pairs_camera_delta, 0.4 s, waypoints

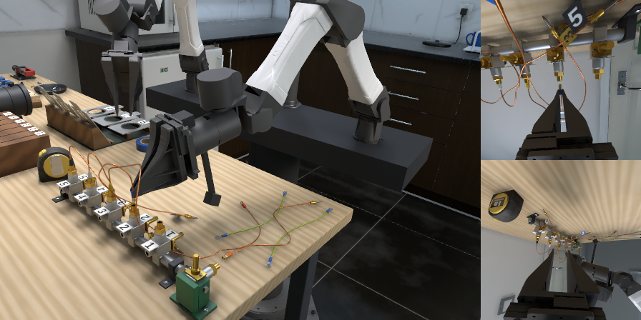R -252 -107 842, 8 90 -43, 99 -1 17, 25. L -159 47 607, -75 41 -52, 65 36 -67, 5. Camera 419, 6 -90 -43

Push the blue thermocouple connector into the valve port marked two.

R: position x=+0 y=+0 z=+0 rotation rx=+0.1 ry=+0.0 rz=+0.0 | L: position x=+1 y=+7 z=+2 rotation rx=+0.0 ry=-0.1 rz=-0.5 grip=-5
